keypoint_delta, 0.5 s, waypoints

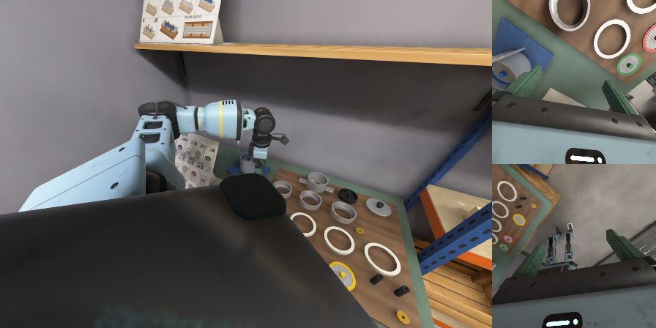R 458 115 -151, 1 100 0, 44 -1 -90, 110. L 56 429 514, 0 100 1, -16 1 -99, 110. Base. Head 64 38. Camera 598, 0 62 79, 100 0 0

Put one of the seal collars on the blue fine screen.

R500500500 L546549409499498495499503495 B500500500 E500500
